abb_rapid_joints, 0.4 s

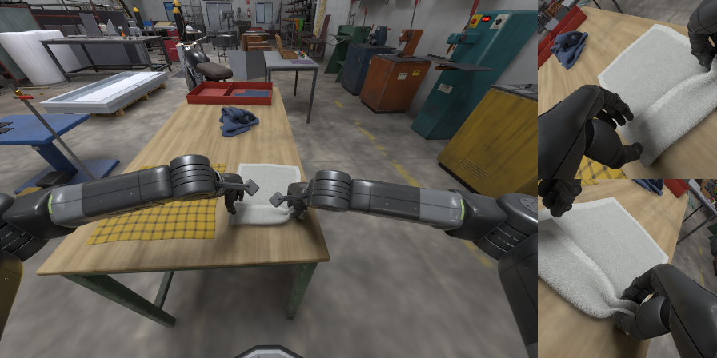R joints 91 39 -86 117 -132 76 -109, 510 -82 826, 1 3 -100, 98 19 2, 9, tips 15 33 125, 21 59 125, 4 57 125, -13 52 122, -28 54 109. L joints 93 41 -81 118 53 -79 68, 511 92 860, 2 -3 -100, -98 19 -2, 35, tips 15 -22 125, 21 -71 125, 4 -71 125, -12 -72 122, -28 -73 109. Torso joints 180. Base. Camera 167 -1 1268, 74 -1 -67, -1 -100 0
T_ROB_R: MoveAbsJ [90.8,39.1,-85.8,117.2,-131.9,76.1,-108.7], vmax, fine, tool0;
T_ROB_R: g_MoveTo 9.5;
T_ROB_R: Set_thumb [15.3,33.4,124.6];
T_ROB_R: Set_index [21.0,58.9,125.4];
T_ROB_R: Set_middle [3.7,57.0,125.5];
T_ROB_R: Set_ring [-12.7,52.1,122.0];
T_ROB_R: Set_little [-27.6,53.6,109.2];
T_ROB_L: MoveAbsJ [92.7,40.7,-81.5,118.0,52.7,-78.8,67.8], vmax, fine, tool0;
T_ROB_L: g_MoveTo 34.6;
T_ROB_L: Set_thumb [15.2,-21.8,124.6];
T_ROB_L: Set_index [21.2,-71.4,125.3];
T_ROB_L: Set_middle [3.9,-71.4,125.1];
T_ROB_L: Set_ring [-12.4,-72.0,121.7];
T_ROB_L: Set_little [-27.5,-73.4,109.5];
Set_torso [179.9];
Set_base [0.0,0.0,0.0];

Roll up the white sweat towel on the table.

T_ROB_R: MoveAbsJ [90.7,39.1,-85.9,117.2,-132.3,75.9,-108.6], vmax, fine, tool0;
T_ROB_R: g_MoveTo 5.9;
T_ROB_R: Set_thumb [15.3,35.4,123.7];
T_ROB_R: Set_index [21.0,57.8,125.4];
T_ROB_R: Set_middle [3.8,55.9,125.0];
T_ROB_R: Set_ring [-12.7,51.5,121.9];
T_ROB_R: Set_little [-27.6,53.6,110.2];
T_ROB_L: MoveAbsJ [92.8,40.7,-81.4,118.0,52.9,-79.0,67.8], vmax, fine, tool0;
T_ROB_L: g_MoveTo 38.8;
T_ROB_L: Set_thumb [15.2,-18.8,124.6];
T_ROB_L: Set_index [21.2,-74.5,125.3];
T_ROB_L: Set_middle [3.9,-74.4,125.1];
T_ROB_L: Set_ring [-12.4,-75.0,121.7];
T_ROB_L: Set_little [-27.5,-77.4,109.5];
Set_base [0.0,0.1,0.0];
